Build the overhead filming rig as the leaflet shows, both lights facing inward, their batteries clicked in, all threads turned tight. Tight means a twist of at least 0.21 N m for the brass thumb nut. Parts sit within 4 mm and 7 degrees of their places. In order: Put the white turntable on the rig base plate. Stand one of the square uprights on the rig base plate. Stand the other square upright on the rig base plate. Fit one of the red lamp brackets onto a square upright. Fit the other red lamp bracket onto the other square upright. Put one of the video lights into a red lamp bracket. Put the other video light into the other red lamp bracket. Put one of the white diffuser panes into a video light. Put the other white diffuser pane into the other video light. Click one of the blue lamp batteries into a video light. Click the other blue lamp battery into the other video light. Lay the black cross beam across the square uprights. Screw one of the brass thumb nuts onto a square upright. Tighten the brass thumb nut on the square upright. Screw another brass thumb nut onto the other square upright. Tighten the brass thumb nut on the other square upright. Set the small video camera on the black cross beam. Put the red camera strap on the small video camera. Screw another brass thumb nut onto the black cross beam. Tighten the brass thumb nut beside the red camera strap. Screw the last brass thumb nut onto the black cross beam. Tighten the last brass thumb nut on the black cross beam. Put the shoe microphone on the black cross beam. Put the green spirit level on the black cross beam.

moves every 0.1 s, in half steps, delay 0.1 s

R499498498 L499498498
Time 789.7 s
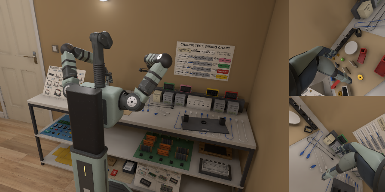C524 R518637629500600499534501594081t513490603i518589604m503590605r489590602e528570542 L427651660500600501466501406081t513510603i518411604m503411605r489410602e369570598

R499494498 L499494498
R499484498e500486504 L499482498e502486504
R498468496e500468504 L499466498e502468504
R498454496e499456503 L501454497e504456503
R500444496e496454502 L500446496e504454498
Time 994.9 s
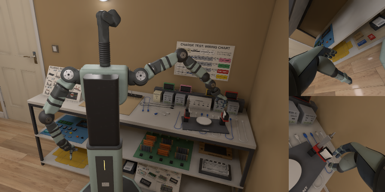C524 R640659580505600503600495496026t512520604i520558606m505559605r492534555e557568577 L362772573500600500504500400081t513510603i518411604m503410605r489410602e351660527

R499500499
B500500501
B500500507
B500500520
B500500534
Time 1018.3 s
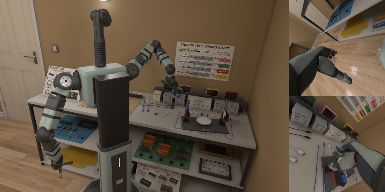C524 R563659617499600503579499561026t513520605i520559605m505559605r492534555e518565629 L355772526500600500556500417081t513510603i518411604m503410605r489410602e370660480

R431532598502438499500
R424532593502438499500
R416528587500440500500
R408524579499442498500
R399518571501444498500
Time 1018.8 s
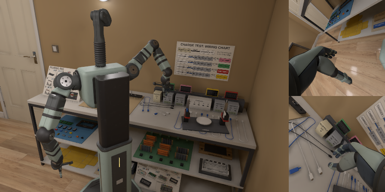C524 R541668645498600501529499596026t513520605i520559605m505559605r492534555e513564632 L355772526500600500556500417081t513510603i518411604m503410605r489410602e370660480

R393516565502444499500
R391512557500448500500
R388508552499450498500
R384504544499452498500
R380502539500454500500e463484508
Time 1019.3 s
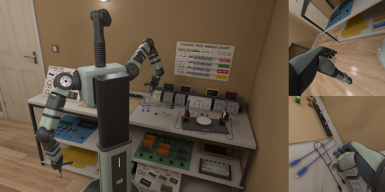C524 R515672659499600501485499599026t513520605i520559605m505559605r492534555e506562636 L354772526500600500556500417081t513510603i518411604m503410605r489410602e370660480

R379500533500456500500e464484504
R378496531502458499500e451486509
R379496527500458500500
R378496525500460500500
R378496523500462500500
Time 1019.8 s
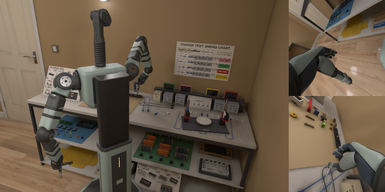C524 R483672668499600500447499585026t513520605i520559605m505559605r492534555e493559639 L354772526500600500556500417081t513510603i518411604m503410605r489410602e370660480

R375496522500464500500
R377498519500464500500
R377498519502466499500
R377500521502468499500
R377504521500468500500
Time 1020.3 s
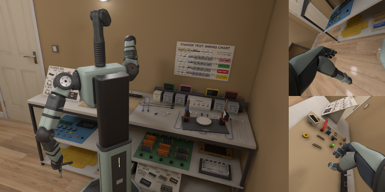C524 R450672674500600500423500564026t513520605i520559605m505559605r492534555e473559641 L354772526500600500556500417081t513510603i518411604m503410605r489410602e370660480

R380510525500468500500
R381514529502470501500
R384520532502470501500
R388528537500472500500
R396536545500480500500
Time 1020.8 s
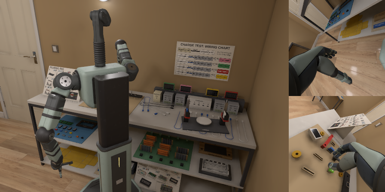C524 R417676682500600500408500539026t513520605i520559605m505559605r492534555e455567643 L354772526500600500556500417081t513510603i518411604m503410605r489410602e370660480

R407542548501488502500
R429542542
R452538536
R472530526
R486524516502500499500
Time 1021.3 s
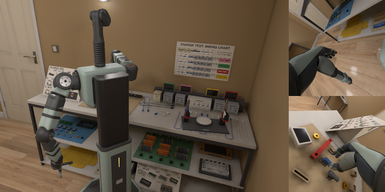C524 R397687693500600500405500532026t513520605i520559605m505559605r492534555e446588646 L354772526500600500556500417081t513510603i518411604m503410605r489410602e370660480

R496514509
hold
hold
hold
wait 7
R503510497
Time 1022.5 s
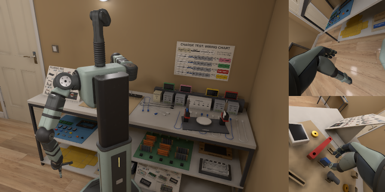C524 R396690695500600500405500532026t513520605i520559605m505559605r492534555e446594647 L354772526500600500556500417081t513510603i518411604m503410605r489410602e370660480

R505522496
R506528498
R504528499500498500500
R502524499
R501520498
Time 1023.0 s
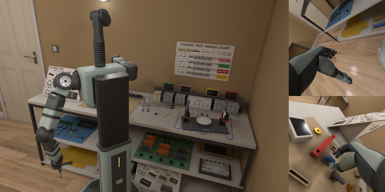C524 R397696695500600500405500531026t513520605i520559605m505559605r492534555e446598647 L354772526500600500556500417081t513510603i518411604m503410605r489410602e370660480

R501510498
hold
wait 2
Rt500503500i500496500m500497500
Rt500505500i500495500m500495500
Rt500505500i500495500m500495500
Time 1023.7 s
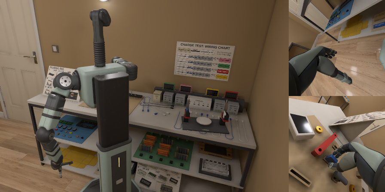C524 R397698695500600500405500531024t513521605i520558605m505558605r492534555e446601647 L354772526500600500556500417081t513510603i518411604m503410605r489410602e370660480

Rt500505500i500495500m500495500
Rt500504500i500495500m500495500
Rt500505500i500494500m500495500
Rt500505500i500494500m500495500
Rt500502499i500498499m500499499
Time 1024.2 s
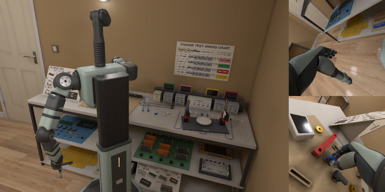C524 R397698695500600500405500531010t513527605i520550606m505550605r492534555e446601647 L354772526500600500556500417081t513510603i518411604m503410605r489410602e370660480

Rt501509497i499496498m500497498r500500499
Rt501517493i498493496m499494496r500500497
Rt502521492i498490496m499491496
Rt502519492r500500498
Rr500500498
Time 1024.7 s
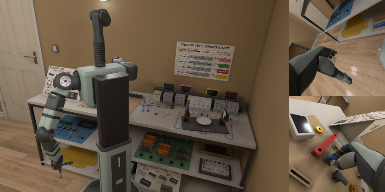C524 R397698695500600500405500531007t513529604i520549605m505549605r492534553e446601647 L354772526500600500556500417081t513510603i518411604m503410605r489410602e370660480

Rt502518493r500500498
Rr500500498
hold
Rr500501498
R502490499
R502476499
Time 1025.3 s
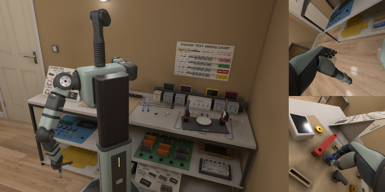C524 R397698695500600500405500531007t513530604i520549605m505549605r492535549e446601647 L354772526500600500556500417081t513510603i518411604m503410605r489410602e370660480

R503458497r500501498
R503444497
R501428498
R501416498
R501422498
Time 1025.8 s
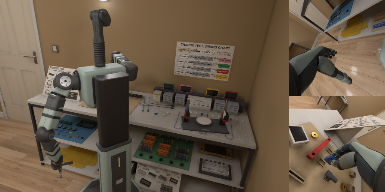C524 R397684695500600500405500531007t513530604i520549605m505549605r492536547e446590647 L354772526500600500556500417081t513510603i518411604m503410605r489410602e370660480

R501440498
R501464498
hold
hold
hold
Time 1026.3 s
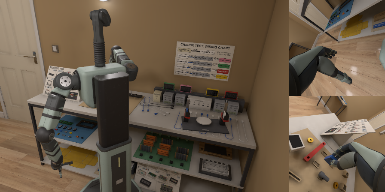C524 R397674695500600500405500531007t513530604i520549605m505549605r492536547e447579644 L354772526500600500556500417081t513510603i518411604m503410605r489410602e370660480

hold
hold
B500500493
B500500480
B500500465
B500500453
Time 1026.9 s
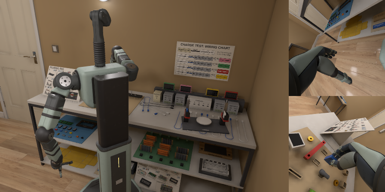C524 R401674696500600500406500533007t513530604i520549605m505549605r492536547e450579644 L354772528500600500554500416081t513510603i518411604m503410605r489410602e368660482

B499500442
B499500433
B499500427
B500500425
B500500425
